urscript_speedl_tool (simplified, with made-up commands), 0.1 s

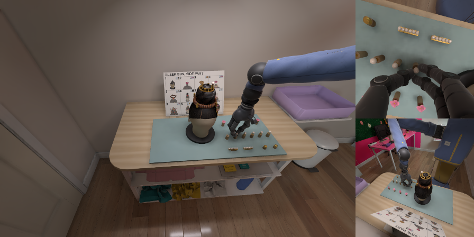R 340 599 562, 0 100 0, -97 0 -23, 0, tips 0 -11 176, 15 16 179, -15 4 175. Base. Camera 658, 0 66 75, 100 0 0

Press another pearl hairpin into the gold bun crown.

speedl(in_tool([0.000, 0.000, 0.000, 0.00, 0.00, 0.00]), a=5)
rq_move(255)
set_thumb([0.000, 0.000, 0.000])
set_index([0.000, -0.018, -0.001])
set_middle([0.000, -0.014, 0.001])
set_base([0.000, 0.000, 0.00])
